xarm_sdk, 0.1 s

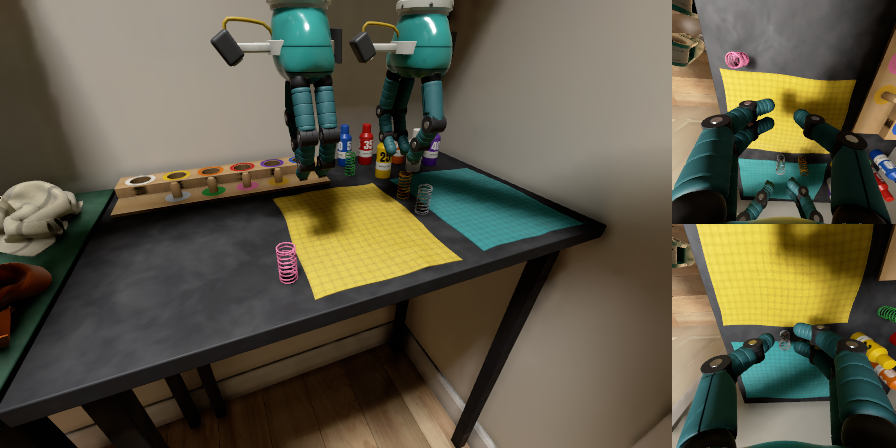R 587 -96 109, 0 0 -100, 93 37 0, 21, tips 0 -19 145, 12 18 146, -12 18 147. L 534 34 110, 0 0 -100, 93 37 0, 21, tips 0 19 145, 12 -18 147, -12 -18 147. Base. Head 0 31. Camera 193 0 228, 85 0 -52, 0 -100 0
right.set_servo_cartesian([587.4, -95.7, 108.8, -180.0, -0.3, 111.8])
right.set_gripper_position(140)
right.move_thumb(0.0, -19.5, 145.5)
right.move_index(11.5, 18.4, 146.5)
right.move_middle(-11.5, 18.4, 147.0)
left.set_servo_cartesian([533.6, 33.9, 109.5, -179.8, 0.0, 111.9])
left.set_gripper_position(139)
left.move_thumb(0.0, 19.4, 145.4)
left.move_index(11.5, -18.3, 146.8)
left.move_middle(-11.5, -18.3, 146.5)
base.move(0.0, 0.0, 0.0)
head.move(-0.1, 31.4)

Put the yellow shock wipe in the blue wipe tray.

right.set_servo_cartesian([587.4, -93.7, 98.8, -179.9, -0.3, 111.8])
right.set_gripper_position(143)
right.move_thumb(0.0, -20.0, 145.5)
right.move_index(11.5, 18.8, 146.6)
right.move_middle(-11.5, 18.2, 147.0)
left.set_servo_cartesian([535.6, 34.9, 99.5, -179.8, 0.1, 111.9])
left.set_gripper_position(141)
left.move_thumb(0.0, 19.7, 145.5)
left.move_index(11.5, -17.8, 146.8)
left.move_middle(-11.5, -18.0, 146.7)
base.move(0.2, 0.1, 0.0)
